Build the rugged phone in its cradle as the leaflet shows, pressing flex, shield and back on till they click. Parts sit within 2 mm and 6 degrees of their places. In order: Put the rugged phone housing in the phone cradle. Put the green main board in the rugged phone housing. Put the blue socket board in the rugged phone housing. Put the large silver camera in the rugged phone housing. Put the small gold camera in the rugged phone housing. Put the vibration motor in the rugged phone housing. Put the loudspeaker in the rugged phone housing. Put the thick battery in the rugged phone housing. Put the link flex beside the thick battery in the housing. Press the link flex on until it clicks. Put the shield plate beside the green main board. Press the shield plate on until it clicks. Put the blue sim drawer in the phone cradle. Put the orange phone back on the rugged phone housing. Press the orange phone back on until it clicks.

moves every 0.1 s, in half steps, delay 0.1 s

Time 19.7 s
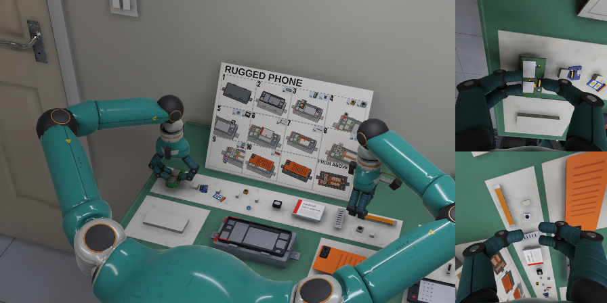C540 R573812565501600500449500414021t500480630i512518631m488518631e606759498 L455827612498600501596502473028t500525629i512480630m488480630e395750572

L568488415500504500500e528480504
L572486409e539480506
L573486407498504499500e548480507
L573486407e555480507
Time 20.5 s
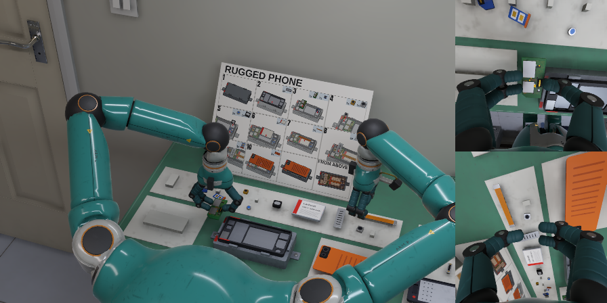C540 R573812565501600500449500414021t500480630i512518631m488518631e606759498 L485821575499600501595501468028t500525629i512480630m488480630e414741574

L542496447
L532498459498502499500
L520506473
L513516484
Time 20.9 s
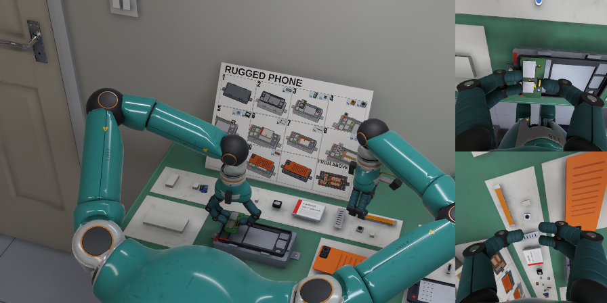C540 R573812565501600500449500414021t500480630i512518631m488518631e606759498 L495820563499600501594501467028t500525629i512480630m488480630e425739574

L507516493
hold
L500502500
hold
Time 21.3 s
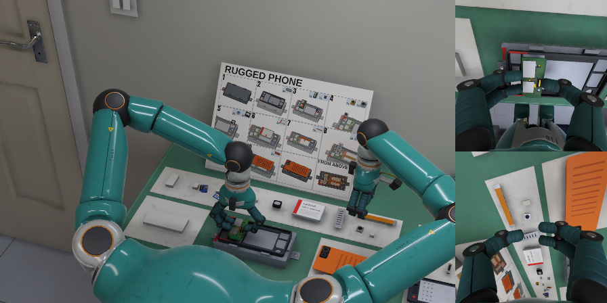C540 R573812565501600500449500414021t500480630i512518631m488518631e606759498 L497822560499600501594501467028t500525629i512480630m488480630e428740574

L500500500
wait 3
L500506500
L499512502
L499514502e507502500
L502512501
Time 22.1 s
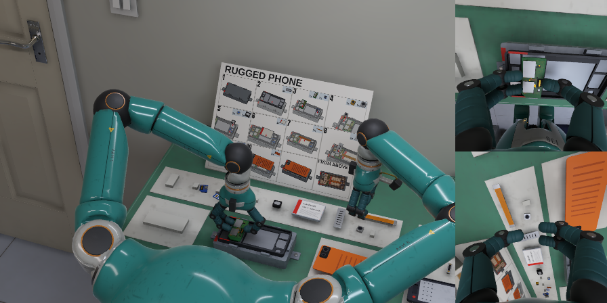C540 R573812565501600500449500414021t500480630i512518631m488518631e606759498 L497824560499600501594501467028t500525629i512480630m488480630e428740574

hold
L500502500
hold
hold
hold
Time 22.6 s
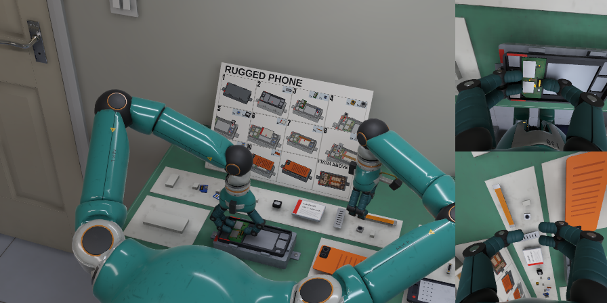C540 R573812565501600500449500414021t500480630i512518631m488518631e606759498 L497825560499600501594501467028t500525629i512480630m488480630e429740575

Lt500498500i500501500m500501500
Lt500499500i500501500m500501500
Lt500502500i500498500m500498500
Lt500504500i500497500m500497500
Lt500505500i500494500m500494500
Lt500502500
hold
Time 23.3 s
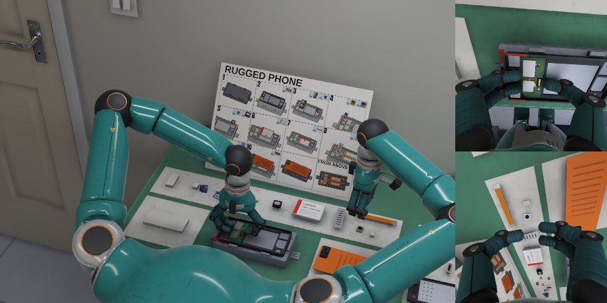C540 R573812565501600500449500414021t500480630i512518631m488518631e606759498 L497825560499600501594501467033t500528630i512477631m488477631e429740574

Lt500499500
hold
hold
L500494500
L500484500
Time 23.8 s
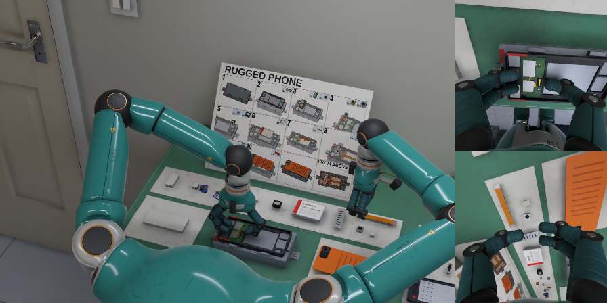C540 R573812565501600500449500414021t500480630i512518631m488518631e606759498 L497825561499600501594501467037t500528629i512474631m488474631e429740574

L500480500
hold
L500498500499500502500
hold
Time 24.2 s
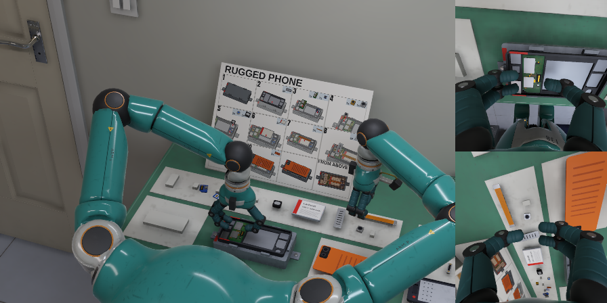C540 R573812565501600500449500414021t500480630i512518631m488518631e606759498 L497822560499600501594501467037t500528629i512474631m488474631e428739574

hold
hold
R507506504 L493494514500502500500t500498500i500501500m500501500
R514512507499498502500 L485488531500508500500t500495499i500504499m500504499
